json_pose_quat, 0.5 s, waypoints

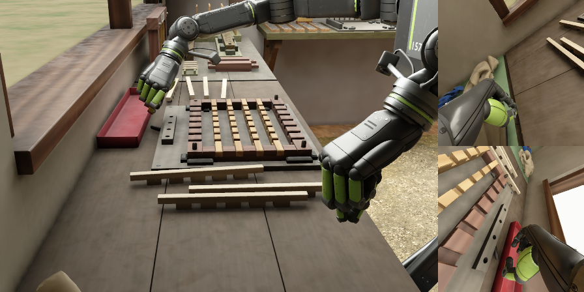R 639 -305 35, 37 -14 -92, 35 94 -1, 12, tips 17 27 106, 18 66 107, 6 43 74, -10 40 65, -21 39 59. L 444 357 85, -1 -1 -100, -100 -1 1, 0, tips 14 -38 123, 19 -49 125, 6 -44 68, -10 -41 60, -21 -40 55. Base. Camera 706 836 378, -19 -91 -36, -98 20 -1
{"right": {"position": [0.639, -0.305, 0.035], "rotation": [0.199, 0.173, 0.964, -0.038], "gripper": 0.012, "thumb": [0.017, 0.027, 0.106], "index": [0.018, 0.066, 0.107], "middle": [0.006, 0.043, 0.074], "ring": [-0.010, 0.040, 0.065], "little": [-0.021, 0.039, 0.059]}, "left": {"position": [0.444, 0.357, 0.085], "rotation": [0.007, 0.709, -0.705, -0.001], "gripper": 0.000, "thumb": [0.014, -0.038, 0.123], "index": [0.019, -0.049, 0.125], "middle": [0.006, -0.044, 0.068], "ring": [-0.010, -0.041, 0.060], "little": [-0.021, -0.040, 0.055]}, "base": [0.000, 0.000, 0.000]}

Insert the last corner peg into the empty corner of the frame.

{"right": {"position": [0.641, -0.303, 0.031], "rotation": [0.229, 0.096, 0.968, -0.024], "gripper": 0.016, "thumb": [0.017, 0.025, 0.107], "index": [0.018, 0.069, 0.108], "middle": [0.006, 0.043, 0.075], "ring": [-0.010, 0.040, 0.066], "little": [-0.021, 0.039, 0.060]}, "left": {"thumb": [0.015, -0.041, 0.122], "index": [0.019, -0.051, 0.125]}}
